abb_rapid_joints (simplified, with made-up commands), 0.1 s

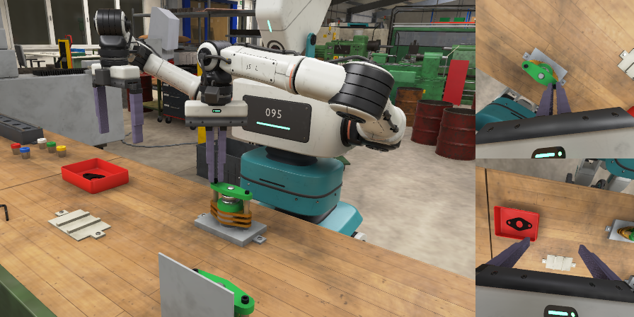R joints 134 55 -106 102 -61 105 -134, 401 -290 177, 0 0 -100, -1 100 0, 128. L joints 112 11 -84 99 113 -96 -45, 348 -17 118, -1 0 -100, 70 -71 0, 9. Torso joints 253. Base. Camera 934 496 418, -75 -58 -32, -62 79 2
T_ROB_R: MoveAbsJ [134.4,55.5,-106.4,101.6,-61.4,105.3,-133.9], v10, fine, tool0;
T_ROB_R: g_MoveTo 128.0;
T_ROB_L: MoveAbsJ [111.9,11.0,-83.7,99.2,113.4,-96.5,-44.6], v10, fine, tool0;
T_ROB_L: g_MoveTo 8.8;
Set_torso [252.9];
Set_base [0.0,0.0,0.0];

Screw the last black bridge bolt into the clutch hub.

T_ROB_R: MoveAbsJ [134.3,55.5,-106.5,101.6,-61.5,105.2,-133.9], v10, fine, tool0;
T_ROB_L: MoveAbsJ [109.3,10.9,-80.9,99.7,110.9,-98.8,-70.2], v150, fine, tool0;
T_ROB_L: g_MoveTo 0.3;
Set_torso [253.8];
